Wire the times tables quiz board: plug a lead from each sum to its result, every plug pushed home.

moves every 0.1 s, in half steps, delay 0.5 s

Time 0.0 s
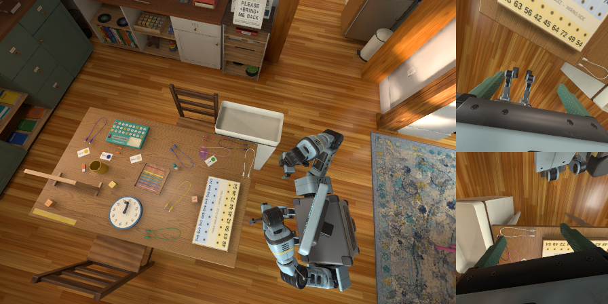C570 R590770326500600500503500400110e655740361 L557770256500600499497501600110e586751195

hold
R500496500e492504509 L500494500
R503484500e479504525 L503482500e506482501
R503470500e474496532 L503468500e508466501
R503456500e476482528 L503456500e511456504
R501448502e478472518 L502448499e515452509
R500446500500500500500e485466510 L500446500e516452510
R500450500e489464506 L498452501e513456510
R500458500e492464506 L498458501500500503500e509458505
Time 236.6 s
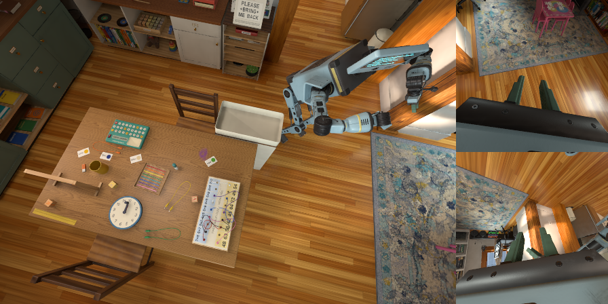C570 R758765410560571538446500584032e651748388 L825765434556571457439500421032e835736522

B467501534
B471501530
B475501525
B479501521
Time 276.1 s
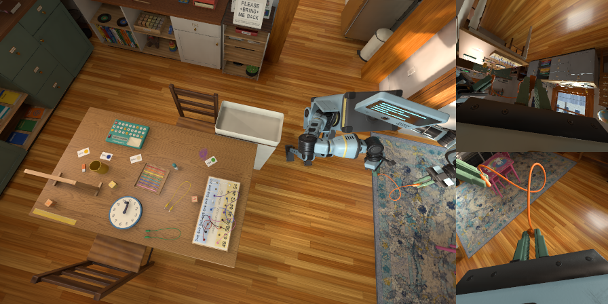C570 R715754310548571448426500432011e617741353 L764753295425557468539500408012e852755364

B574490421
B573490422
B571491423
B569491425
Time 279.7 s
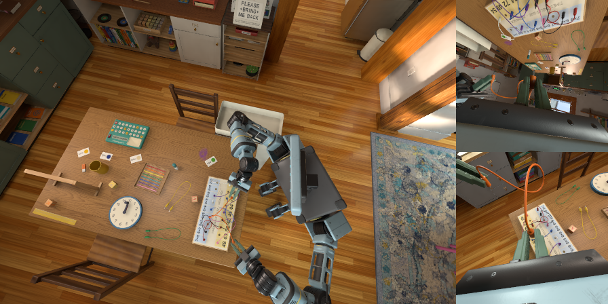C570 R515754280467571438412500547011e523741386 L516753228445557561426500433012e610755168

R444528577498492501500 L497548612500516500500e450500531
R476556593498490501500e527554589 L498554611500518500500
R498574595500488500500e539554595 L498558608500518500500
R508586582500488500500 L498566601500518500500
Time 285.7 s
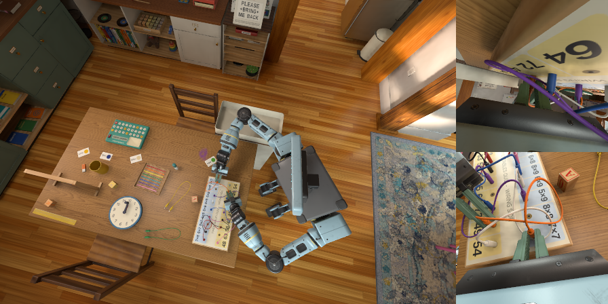C570 R494839317484573434403499523012e538780419 L514839302474555579404497471012e576798199

hold
hold
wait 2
R498508504 L502518496e496490501
R498498504 L502500496
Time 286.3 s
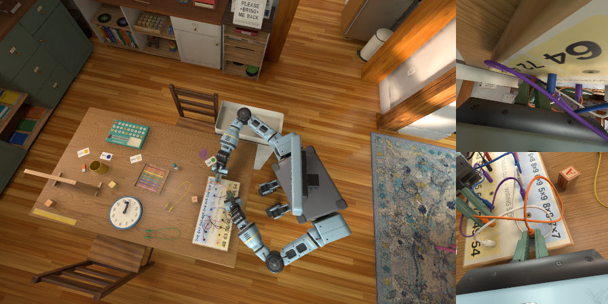C570 R494840317484573434403499523012e538781419 L514839302474555579404497471012e577798199

R500496503 L502496496
R500494503503500500500
hold
hold
R502500499500500500500 L502500499500500500500
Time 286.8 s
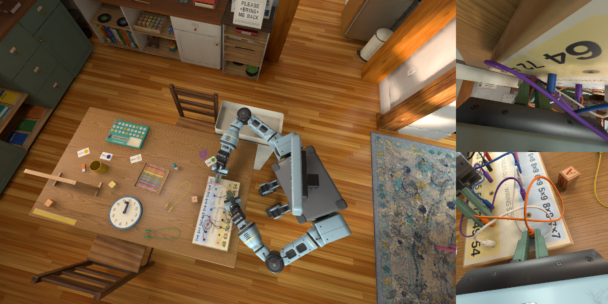C570 R494840317484574434403500523011e538781419 L514839302474556579405498470012e576798199

hold
hold
hold
R500500500500500500500 L500500500500500500500
hold
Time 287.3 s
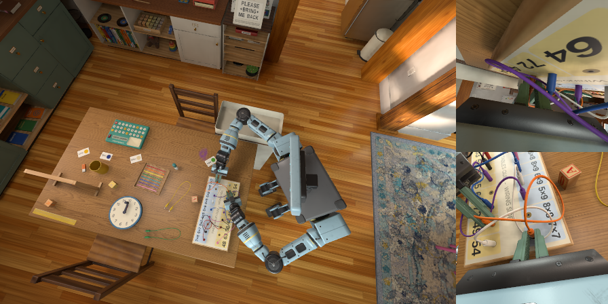C570 R494840317485575435403500522011e537780419 L514839302475557578405499470012e576796199

hold
hold
R500500500500500500510 L500500500500500500510
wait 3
R500496503 L496498493
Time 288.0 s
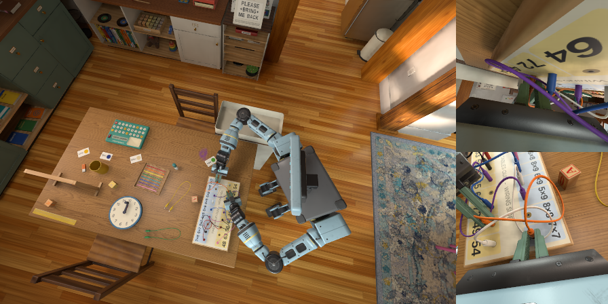C570 R494840317485575435403500522011e537780419 L514839302475557578405499470012e576796199

R504476520 L502486480499500498500
R509454539 L506474464
R512436555503502500500 L511460447
R514430561506510498500 L513456437497500500500
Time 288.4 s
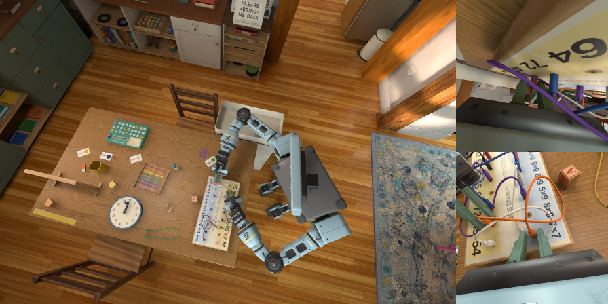C570 R494840317485575435403500522021e538780419 L514839302475557578405499470021e576796199

R511442548512522495500 L518452433493504498500
R506458532519534492500 L520450434486506496500
R502464519525546487500 L519450438476508494500e511432470
R502462512527554486500 L514446444471512493500
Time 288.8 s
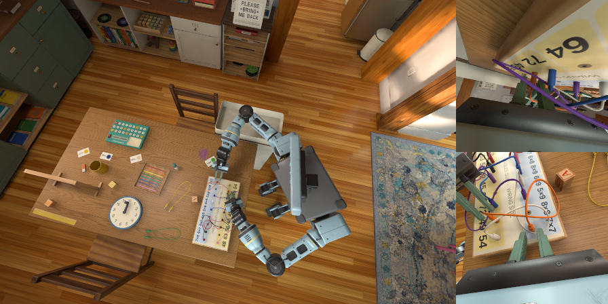C570 R495834321485575435403500523021e541778423 L515836299476558578404500470021e577794196

R505460506526556481500 L512440446464514491500
R506458501525558477510e439478452 L513438440460514492510
R506460492524558475500e432474437 L514444429458516493500
R510464484521558472500e434472433 L515454418458516493500
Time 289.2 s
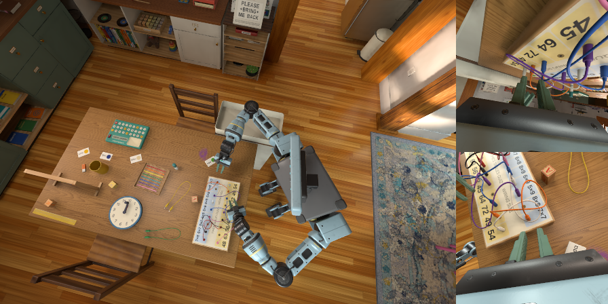C570 R497822332478581445407500537021e548774428 L519826285478562575404500472022e583788186

R515468477517558470500 L514464410458514493500
R517470473514556470500 L516470406458514496500
R519472469510556468500 L516474404459516498500e516448497
R519474466507558468500 L512474402457516499500
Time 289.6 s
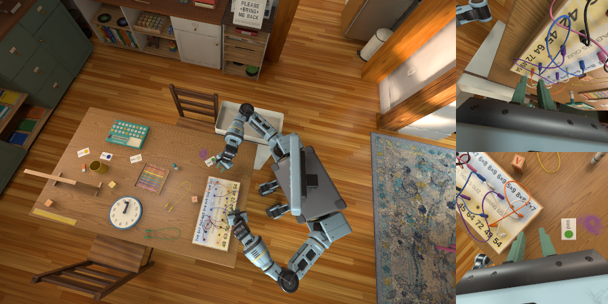C570 R498812333473593476434500575032e539771421 L523812270489582556402499483028e583771185

R521476462504558468500 L512476402457514499500
R521476459500556466500 L512478402457514502500
R520476458496556467500 L514478400457514502500
R518476456492558468500e491490476 L511476400457514502500e528464490
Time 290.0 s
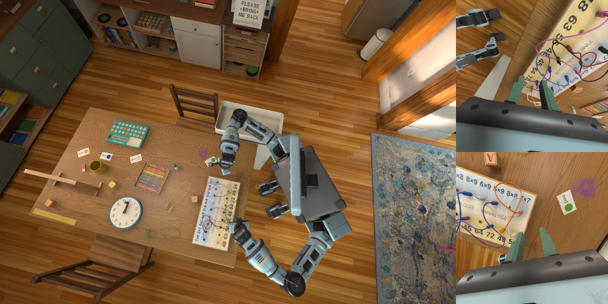C570 R501805328488599496470500595031e526766406 L526804251498596529400499494032e585758184

R519476453490558469500 L511476400457514504500
R517476452486556470500 L512476402458516506500
R516478450481556471500 L512478402458516506500
R513478450478558474500 L509476401458514509500
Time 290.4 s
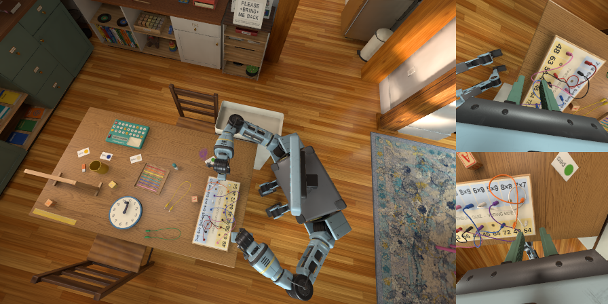C570 R505800320512599498513500599031e520763394 L529799230499600498400499505032e589749183

R512478451478558477500 L508476403459514510500e542486478
R512476449477556478500 L509478407461514509500e545488479
R510476450475554482500 L508478418465512508500e540494480
R506480454473552486500 L507482430471510509500e536500481
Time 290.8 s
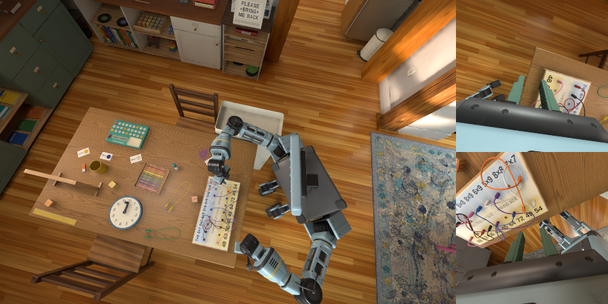C570 R509796311529594484548500588031e519762391 L532795211495596472401500515032e596743180

R504480458475544489500 L505484444478508508500
R505486465481534493500 L504490458485506504500
R503490479489518496500 L502496477
R501496494496506498500 L499500493498500501500
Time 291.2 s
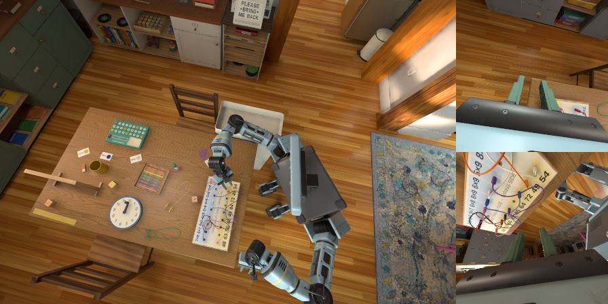C570 R512790299532582453583500556031e520764395 L534789188484581443404500527032e605741175

R498500501
hold
hold
hold
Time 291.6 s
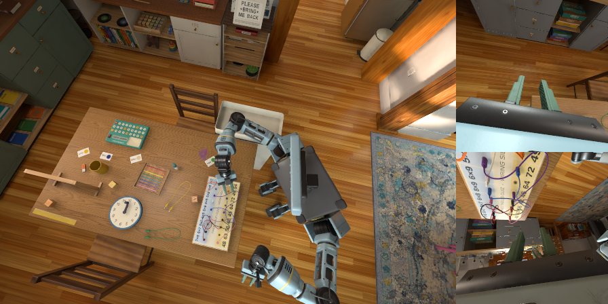C570 R514786291520571433596500529031e523766400 L535786177477571433405500532032e612741172

hold
R498502501
hold
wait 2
B502501503
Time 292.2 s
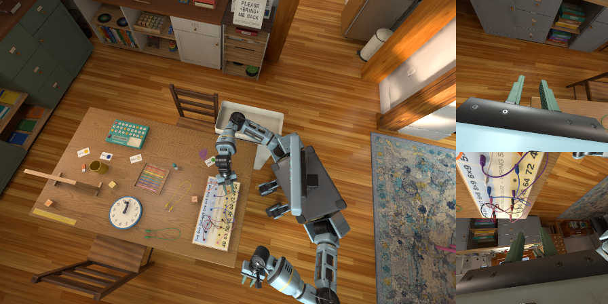C570 R514786291520570432596500528031e523766400 L535786177477571433405500532032e612741171

B507505510
B515509520
B523514531
R498502494 B530519541
B536524550
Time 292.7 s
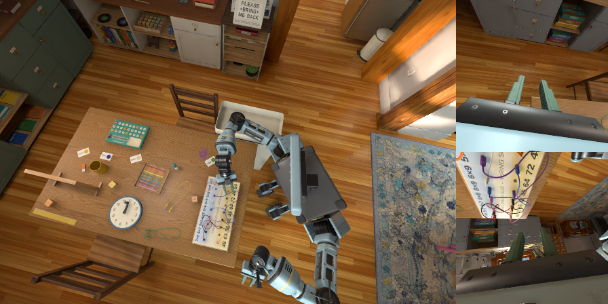C570 R513786291520570432596500528031e523766400 L535786177477571433405500532032e612741171

B542528558
B546532564
L500502497 B550534570
B553537575
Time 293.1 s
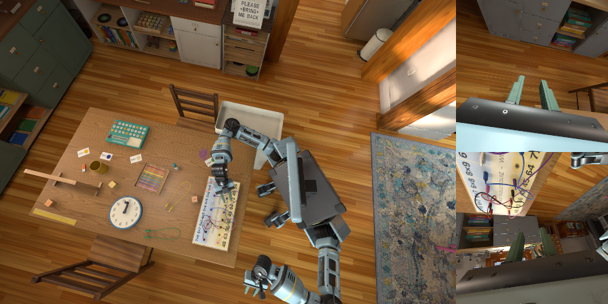C570 R510786275525570433594500535031e514766389 L540786163482571432403500526032e616741165

B555539579
B556540580
B557540581
B556539580
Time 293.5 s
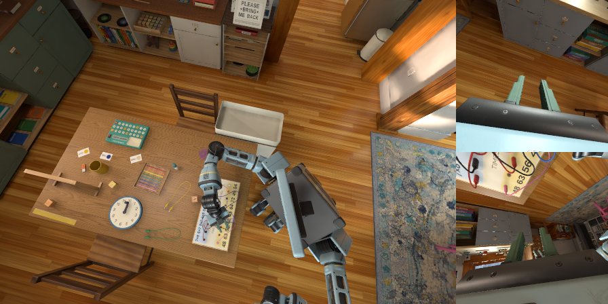C570 R506786234536570439586500551031e491766349 L555786129494571430400500508032e629741146

B555538578
B552536574
B549534569
B545531563
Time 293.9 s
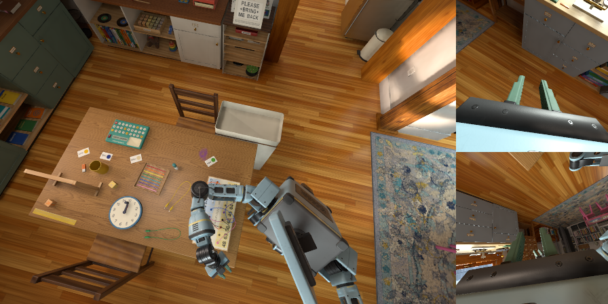C570 R513786180550571449572500570031e471766290 L585786090511571430401500484032e653741123

B540527556
B534523548
B528518539
B521513529
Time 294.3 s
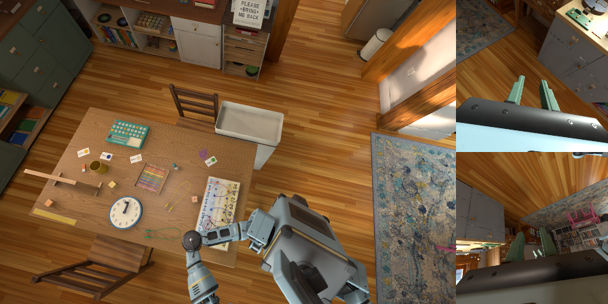C570 R531786131560571462554500584031e465766227 L622787059526571435407500462032e681741107

B514508519
B506504509
hold
hold
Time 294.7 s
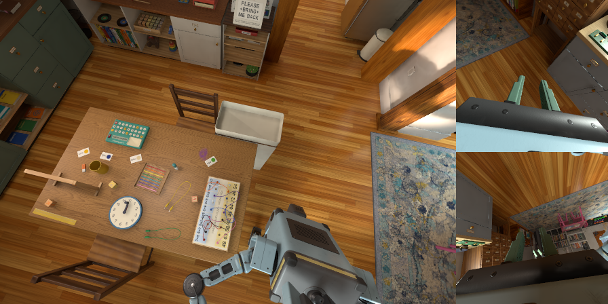C570 R550786099565571472540500592031e471766181 L652787043536571440415500448032e703741100

hold
hold
hold
hold
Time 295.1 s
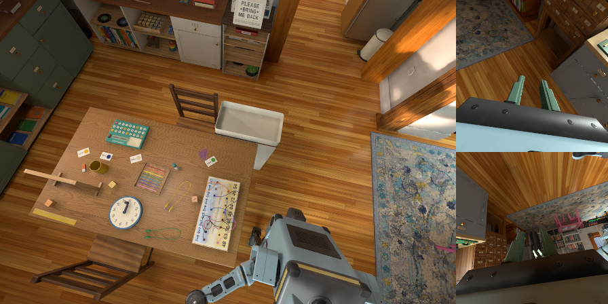C570 R557786090566571475535500594031e475766164 L661787039539571442417500444032e712741098

hold
hold
B502501497
B504503493
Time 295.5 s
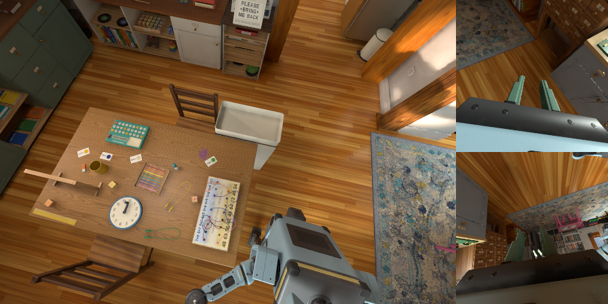C570 R557786091566571475535500594031e475766164 L661786040539571442417500444032e712741098

B507504488
B510505484
B513507480
B515509476
B518510471
B521511467
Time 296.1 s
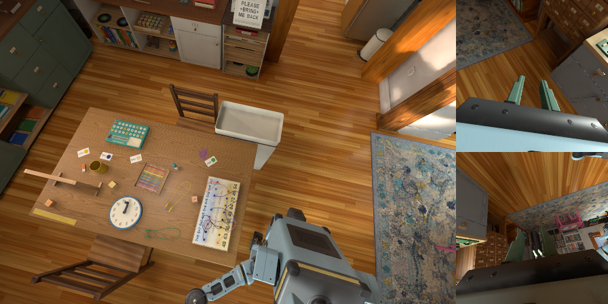C570 R556786091566570474536500593031e475766165 L660786039539571441417500445032e711741096

B523512463
B525514460
B528515456
B530516452
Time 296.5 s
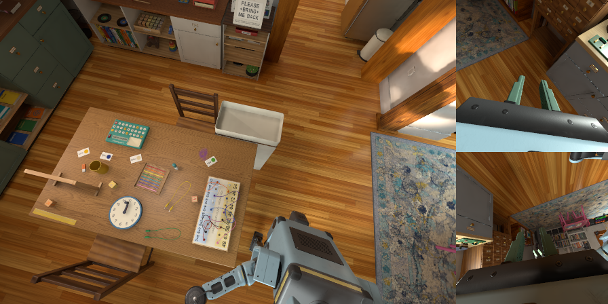C570 R551786089565570471542500591031e474766167 L652786031535571439414500450032e706741085

B532517449
B535518445
B537519442
B539520439
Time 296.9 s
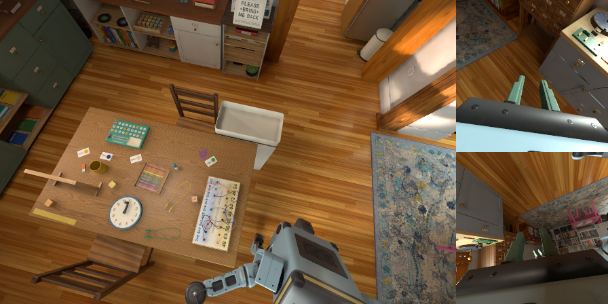C570 R542786086561570464551500586031e474766172 L635786017529571436409500459032e696741066

B541521436
B543522432
B545522429
B547523427
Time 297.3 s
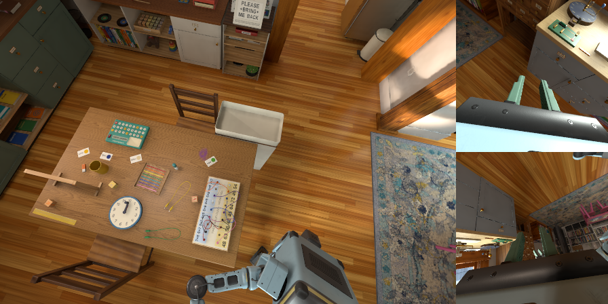C570 R529786083555570455564500577031e474766179 L611786001519571432404500473032e677741040

B548524426
B549524423
B551525421
B552525419
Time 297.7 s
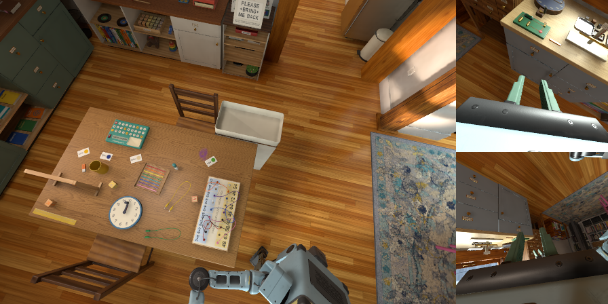C570 R514786082547571447575500566031e477766187 L581786000507571430401500490032e649741012

B553526417
B554526416
B555527415
B555527414
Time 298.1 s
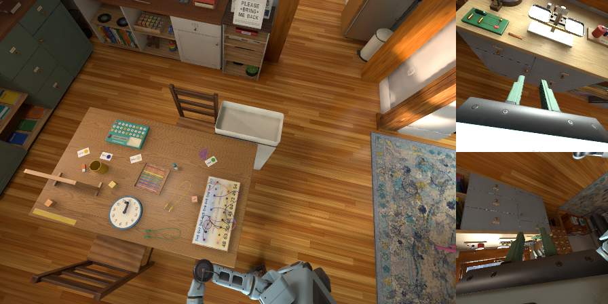C570 R491786086532571437589500545031e481766196 L533786000490571430401500515032e610741000

B556527412
B557527412
B557527412
B557527412
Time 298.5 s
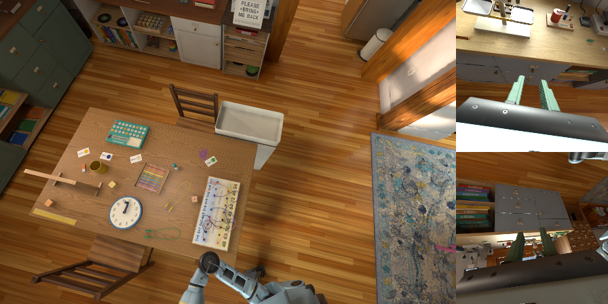C570 R471786096515571431598500521031e488766205 L485786000473571435408500539032e562741000

B557527411
B556527411
B556527412
B556527413
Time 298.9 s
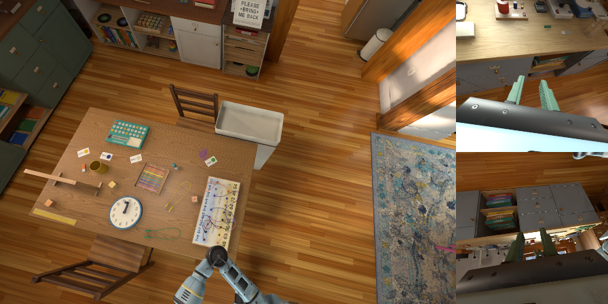C570 R453786111497571429600500495031e497766212 L436786000457571444421500561032e508741000

B556527414
B555527415
B554526416
B553526417
